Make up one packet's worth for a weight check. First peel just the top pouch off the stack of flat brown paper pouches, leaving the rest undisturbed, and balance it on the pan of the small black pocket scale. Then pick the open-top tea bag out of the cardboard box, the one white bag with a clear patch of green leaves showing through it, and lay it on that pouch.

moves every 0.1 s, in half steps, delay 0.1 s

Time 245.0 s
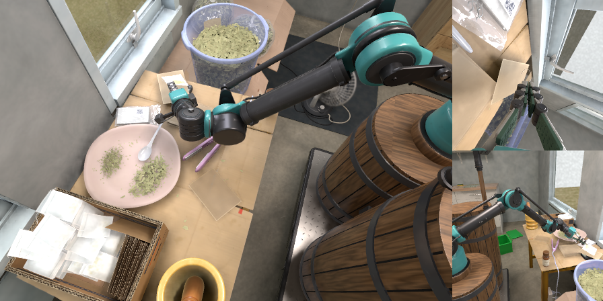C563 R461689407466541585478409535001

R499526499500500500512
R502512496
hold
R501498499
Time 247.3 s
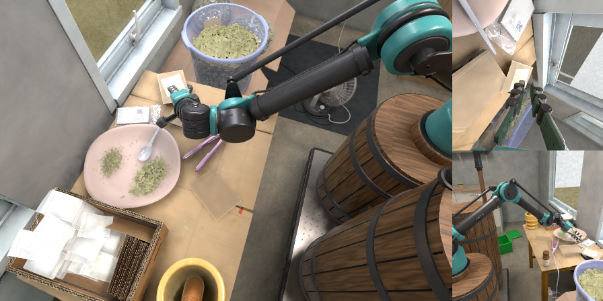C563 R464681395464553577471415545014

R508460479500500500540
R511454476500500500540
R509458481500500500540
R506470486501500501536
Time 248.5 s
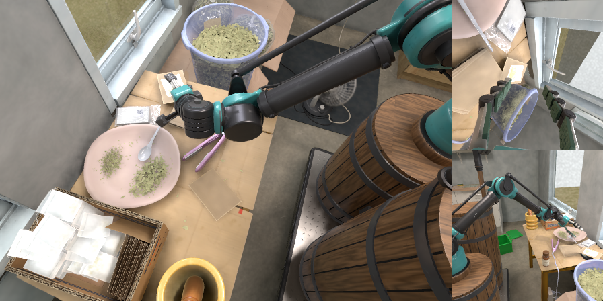C563 R466670390464553577471415544070

hold
hold
hold
hold
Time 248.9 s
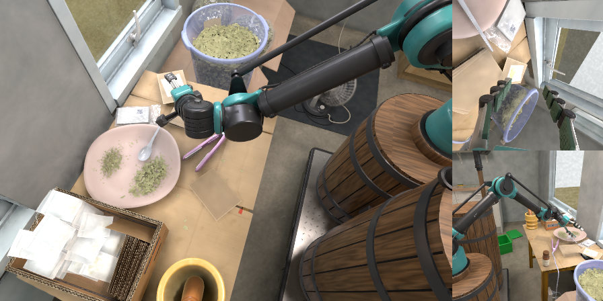C563 R466670390464553577471415544070

done
